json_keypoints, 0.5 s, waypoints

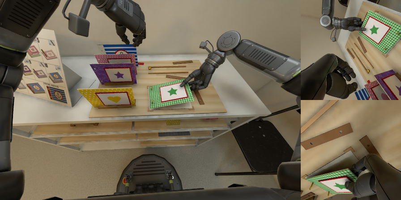R 454 -177 921, -33 89 -31, -8 -35 -93, 1, tips 14 38 124, 25 53 126, 6 55 125, -10 43 56, -22 42 51. L 517 42 1095, 55 16 -82, -3 99 16, 9, tips 15 -35 124, 21 -59 126, 4 -59 125, -12 -60 122, -28 -62 109. Base. Head -3 47. Camera 142 -6 1270, 57 -4 -82, -5 -100 1
{"right": {"points": [493.5, -284.0, 958.6, 455.3, -173.2, 931.1, 453.6, -180.6, 911.5], "thumb": [14.5, 37.8, 124.2], "index": [24.7, 53.0, 126.2], "middle": [5.8, 54.9, 125.1], "ring": [-10.4, 42.6, 56.0], "little": [-22.2, 42.1, 50.9]}, "left": {"points": [451.1, 23.0, 1193.7, 516.6, 56.2, 1097.6, 517.6, 27.2, 1092.8], "thumb": [15.0, -34.8, 124.2], "index": [21.0, -59.3, 125.6], "middle": [4.1, -59.2, 125.0], "ring": [-12.4, -60.0, 121.7], "little": [-27.8, -61.9, 109.3]}, "base": [0.0, 0.0, 0.000], "head": [-0.054, 0.821]}

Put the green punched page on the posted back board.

{"right": {"points": [493.7, -284.1, 958.7, 456.0, -170.9, 937.5, 453.3, -182.9, 905.5], "thumb": [15.4, 32.2, 124.3], "index": [24.1, 61.6, 125.7], "middle": [5.4, 62.6, 125.2], "ring": [-10.4, 42.1, 59.5], "little": [-21.7, 40.6, 53.4]}, "left": {"points": [451.4, 23.2, 1193.6, 516.8, 56.4, 1097.5, 517.9, 27.2, 1092.7], "thumb": [15.0, -34.9, 124.1], "index": [21.0, -58.6, 124.9], "middle": [4.1, -59.1, 125.4], "ring": [-12.5, -59.7, 121.8], "little": [-27.7, -61.8, 109.3]}}
